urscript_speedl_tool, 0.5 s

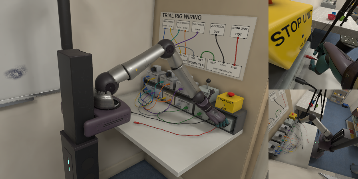R 541 637 1097, 38 87 30, 63 0 -78, 8, tips 17 31 107, 18 64 108, 6 43 72, -10 40 62, -21 39 57. Base. Camera 683, 1 36 93, 100 -4 0

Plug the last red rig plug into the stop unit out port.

speedl(in_tool([-0.065, -0.068, -0.100, 0.21, 0.00, -0.39]), a=5)
rq_move(235)
set_thumb([0.000, 0.000, 0.000])
set_index([0.000, 0.000, 0.000])
set_middle([0.000, 0.000, 0.002])
set_ring([0.000, 0.002, 0.003])
set_little([-0.001, 0.000, 0.003])
set_base([0.000, 0.000, -0.002])
